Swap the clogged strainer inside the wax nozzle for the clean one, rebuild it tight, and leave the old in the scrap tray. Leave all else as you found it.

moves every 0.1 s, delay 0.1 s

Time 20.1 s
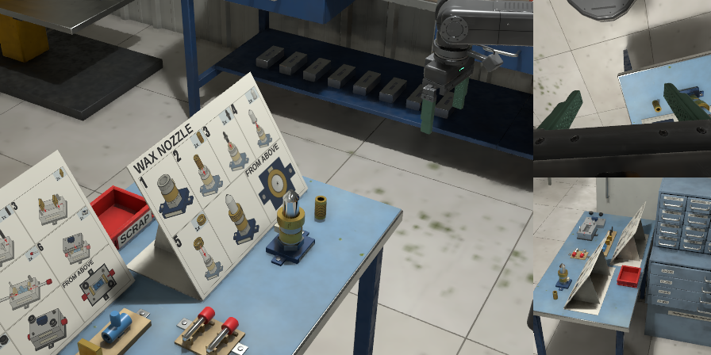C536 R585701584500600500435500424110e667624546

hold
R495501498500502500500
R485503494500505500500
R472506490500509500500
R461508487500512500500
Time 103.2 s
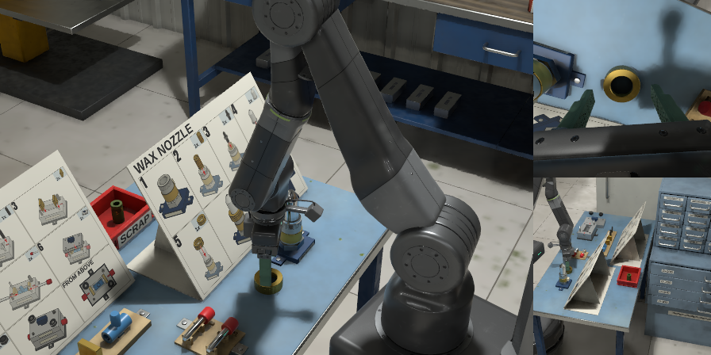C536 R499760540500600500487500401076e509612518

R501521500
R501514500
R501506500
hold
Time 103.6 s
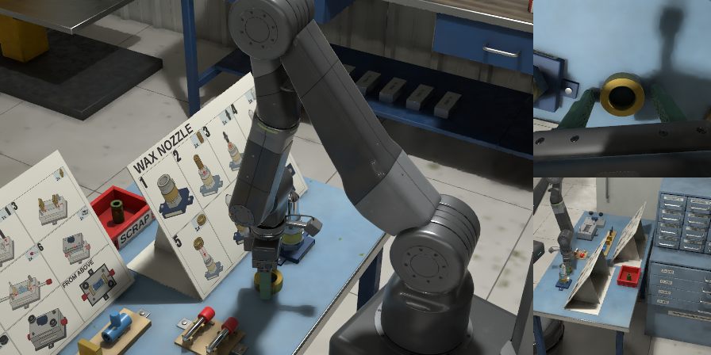C536 R499768541500600500487500401076e502619522

R501500499
R501500499500500500460
R501500500500500500460
R500499500501500500460
R500499500501500500460
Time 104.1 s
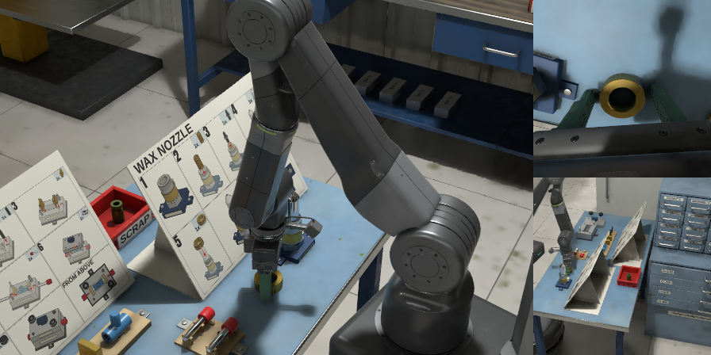C536 R499769541500600500487500401070e501619522

R501500499500500500490
R501499500500500500490
R501498500500500500490
R501489500500498500500
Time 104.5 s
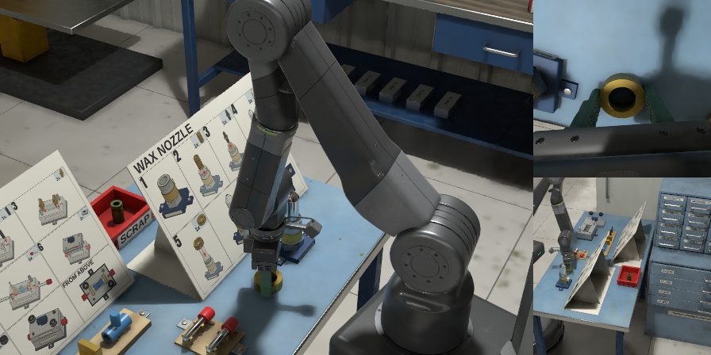C536 R499769541500600500486500401055e501619522

R501478500500494500500
R502466502500490501500
R503456504500488501500
R505452508500487500500
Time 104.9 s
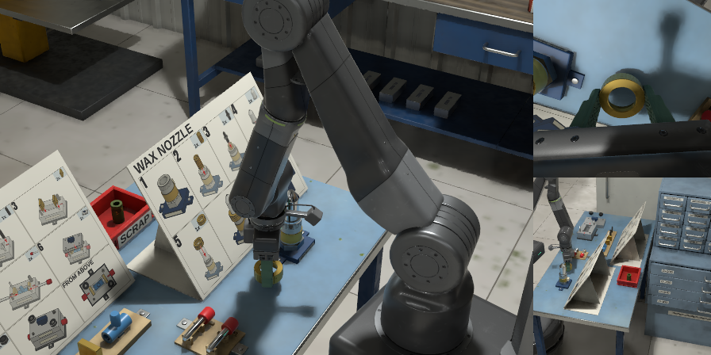C536 R499760541500600500495500400055e509612518

R506453512500486499500
R507456518500486500500
R509458522500486500500
R512462528500487500500
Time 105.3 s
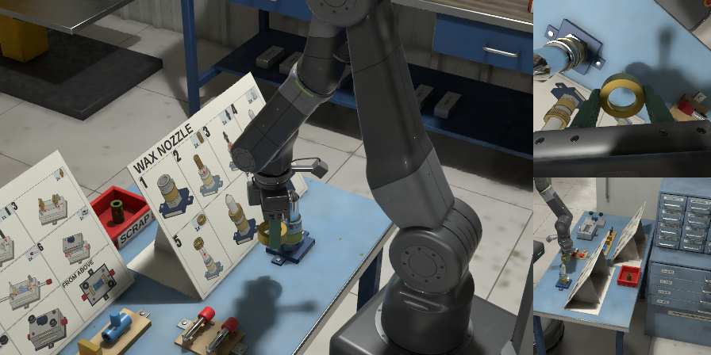C536 R502740546500600500516500401055e530600511

R514468532501487500500
R515478536501487499500
R515489536500488499500
R511501527500490500500
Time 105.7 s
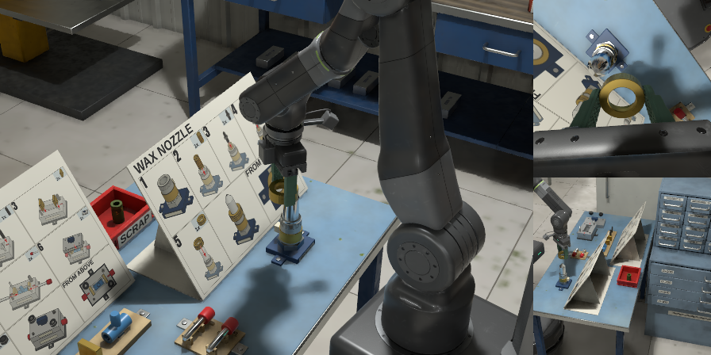C536 R507727558499600500533500406055e542597510

R507509516501493500500
R503508506
R501502501
R501499499500500500500
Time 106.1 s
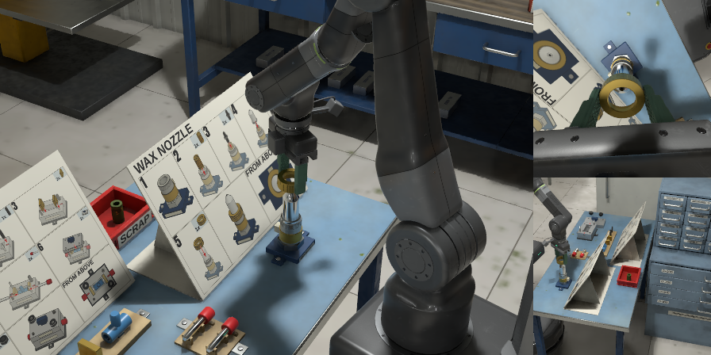C536 R511728568500600500545500411055e540598516

hold
R500501499
R500508499
R500516499
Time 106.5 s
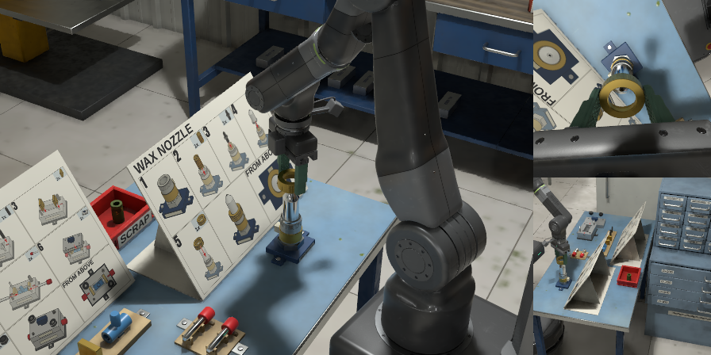C536 R511728568500600500545500411055e540599516

R500521499
R500523499
R500524499
R500523500
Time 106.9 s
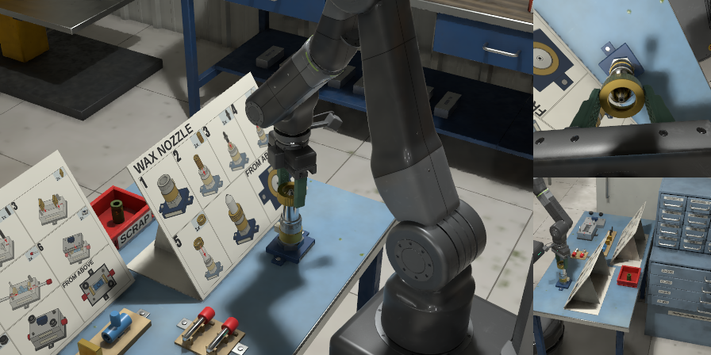C536 R511737568500600500545500411055e534602522

R501520500
R501516499
R501512499
R501509499500504500500
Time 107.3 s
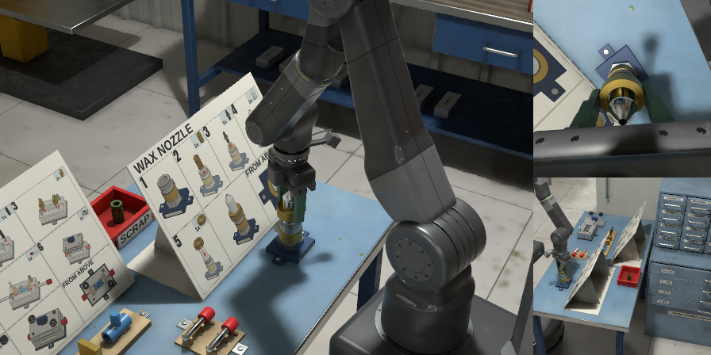C536 R511747568500600500545500411055e528606528

R500505499500523500500
R500501499500544500500
R500500499500553500500
R500500499500555500500
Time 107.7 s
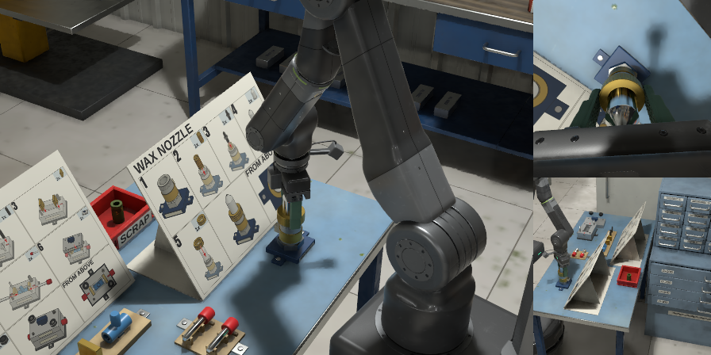C536 R511749568500600500513500401055e526608530

R500500499500555500500
R500500500500555500500
R500500500500556500500
R500500500500556500500
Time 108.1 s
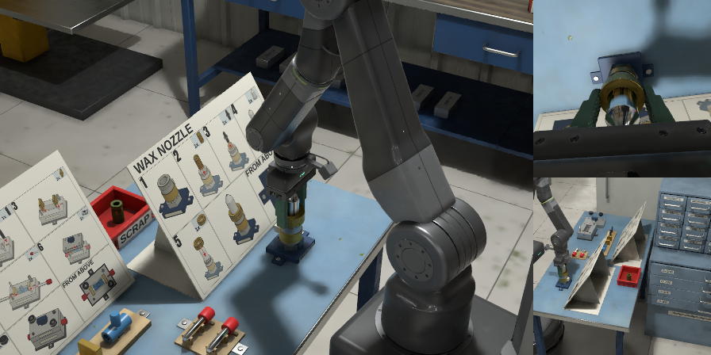C536 R511749568500600500435500424055e526608530

R500500499500555500500
R500500499500555500500
R500500499500555500500
R500500500500555500500
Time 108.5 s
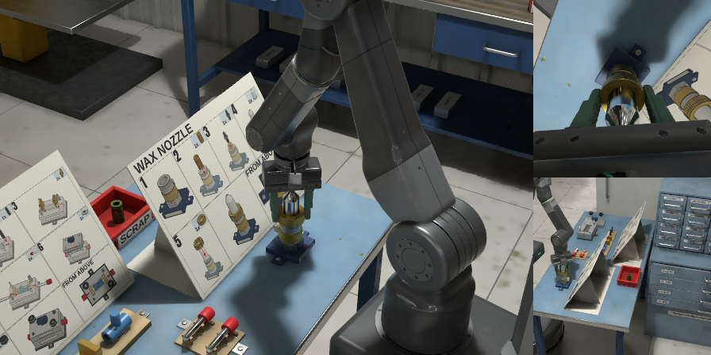C536 R511749568500600500400500498055e526608530

R500500500500555500500
R500500500500555500500
R500500499500555500500
R500500499500555500500
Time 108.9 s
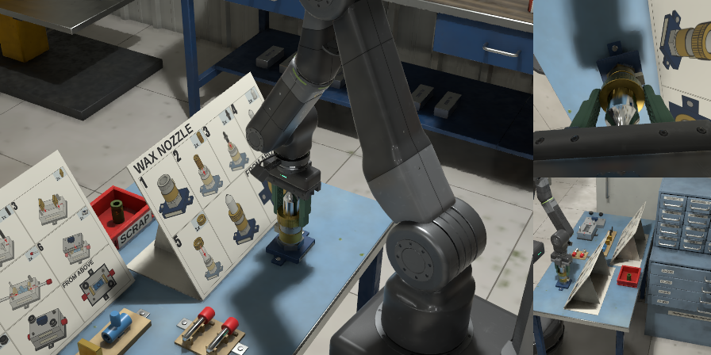C536 R511749568500600500431500573055e526608530

R500500499500555500500
R500500499500555500500
R500500499500555500500
R500501499500552500515
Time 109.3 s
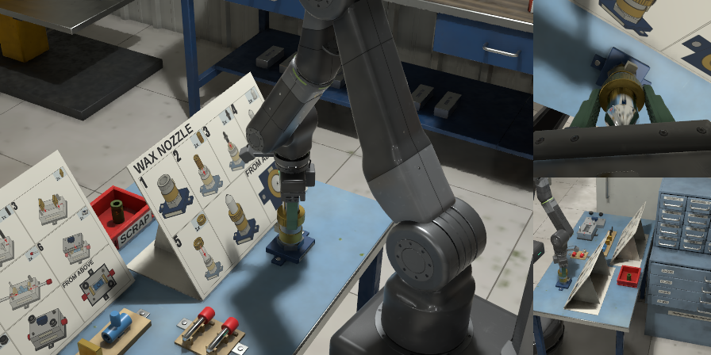C536 R511749568500600500508500600055e526608530

R500501499500532500500
R500501499500511500500
hold
hold
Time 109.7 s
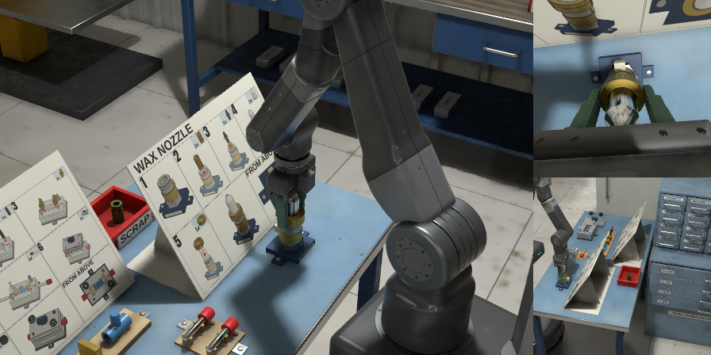C536 R511749568500600500554500584059e526608530

hold
R501499500500496500500
R501499500500477500500
R501499500500456500500
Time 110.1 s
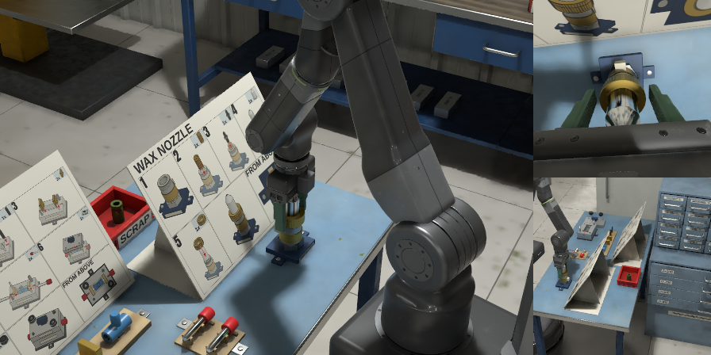C536 R511750568500600500552500585070e526608530

R500499499500447500500
R500499499500445500500
R501500499500445500500
R501500499500445500500
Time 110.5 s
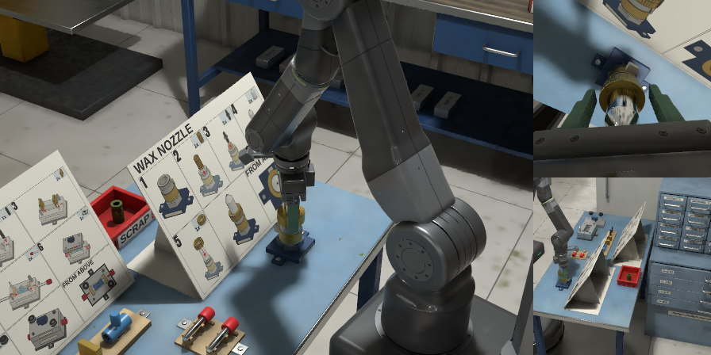C536 R511750568500600500482500598070e526608530

R501499500500445500500
R500499500500445500500
R500499499500445500500
R500500499500445500500
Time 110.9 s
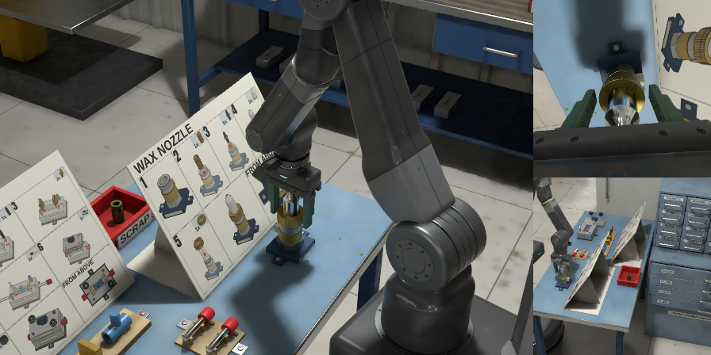C536 R511750568500600500415500552070e526608530

R501500499500445500500
R501499500500445500500
R501499500500445500500
R500499499500445500500
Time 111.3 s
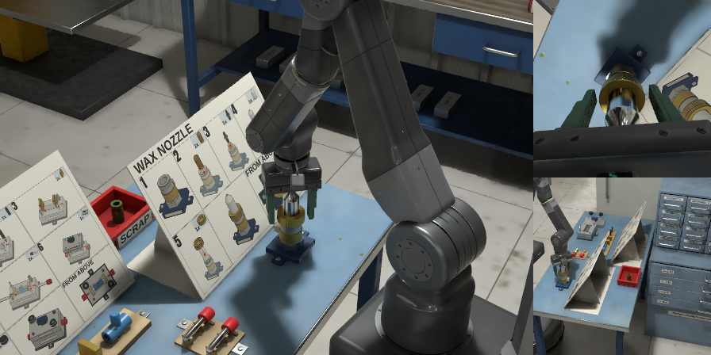C536 R511750568500600500404500472070e526608530

R500500499500445500500
R501500499500444500500
R501499500500444500500
R501499500500445500500
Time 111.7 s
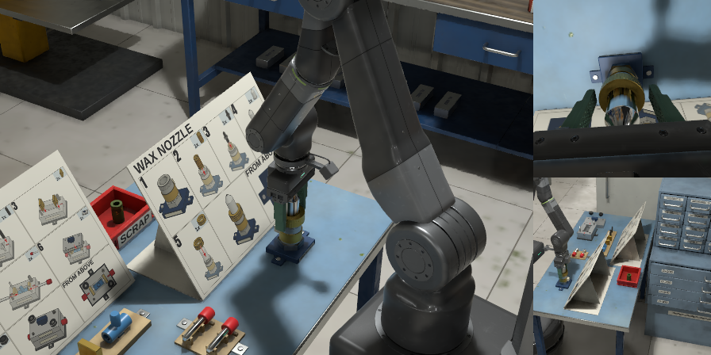C536 R511750568500600500457500410070e526608530

R500499499500445500500
R500500499500445500500
R501499499501445500500
R501499499501445500500
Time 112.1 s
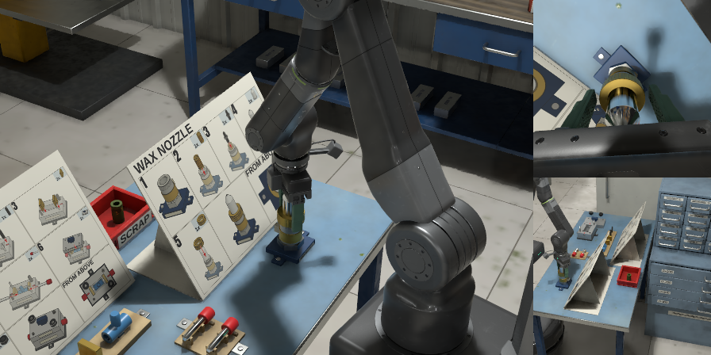C536 R511750568500600500539500408070e526608530

R500499499500445500500
R500500500500445500500
R501500500500445500500
R501499499500445500500
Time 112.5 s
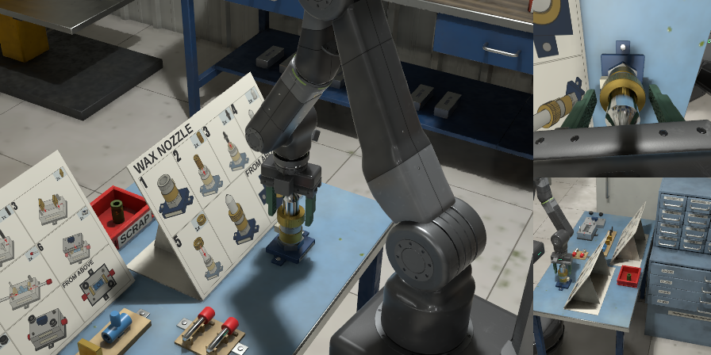C536 R511750568500600500594500467070e526608530

R500499499500445500500
R500499499500449500500
R501500500500468500500
hold
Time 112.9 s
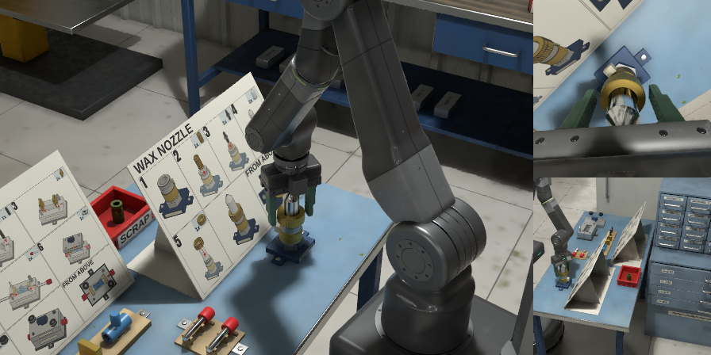C536 R511749568500600500589500546070e526608530

hold
R500499499500500501460
R500499499500500501460
R501499499500500500460
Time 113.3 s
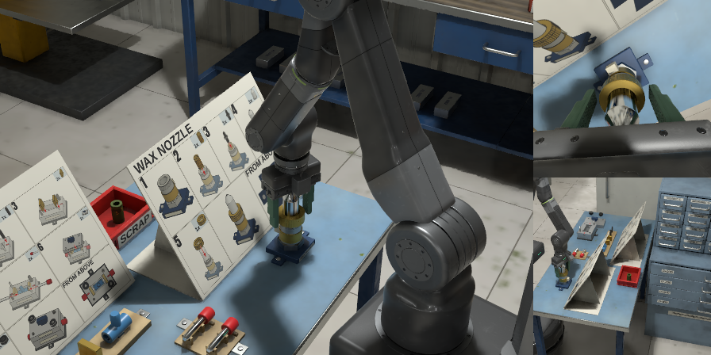C536 R511750568500600500584500555070e526608530

hold
R500500499500500500460
R500500499500500500490
R500500499500500500490
R500500499500500500490
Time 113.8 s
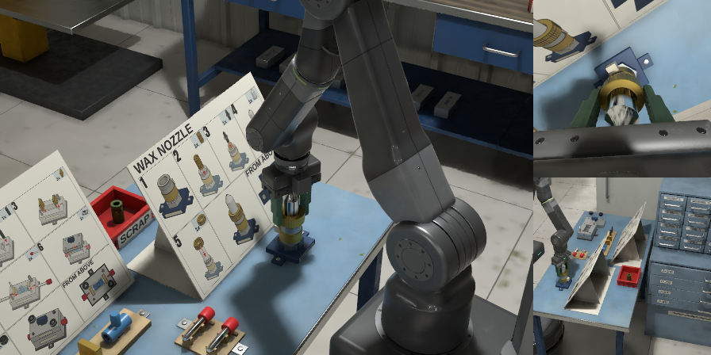C536 R511749568500600500584500555055e526608530

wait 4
R500500499500524500500
R500500499500547500500
R500500499500555500500
R500500499500555500500
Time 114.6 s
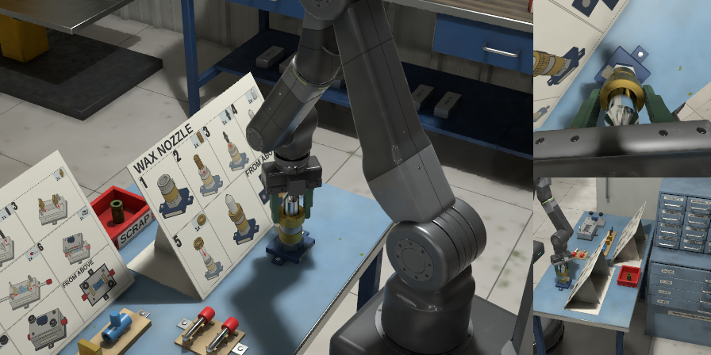C536 R511749568500600500599500513055e526608530

R500500499500556500500
R500500499500556500500
R500500499500555500500
R500500499500555500500
